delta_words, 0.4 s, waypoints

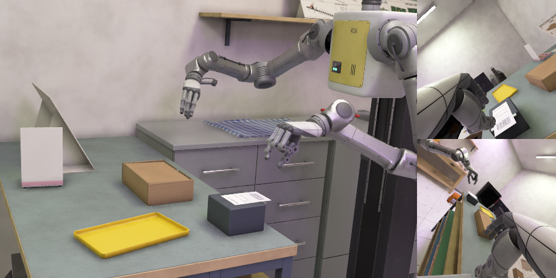R -55 339 1931, -16 94 -29, 0 -29 -96, 69, tips 12 8 134, 25 94 135, 6 94 135, -11 94 131. L 202 348 1344, -46 86 -24, 76 52 40, 18, tips 15 -27 134, 16 -74 136, 7 -47 80, -11 -43 72. Base. Camera 522, 1 22 98, 100 -6 0

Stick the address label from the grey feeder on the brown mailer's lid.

R right 0t500501500i500499500m500499499r500500500 L left 4 down 34 near 13 tipnear 3 tipleft 4 open 1t500500500i500500500m499500500r500500500 B500500500
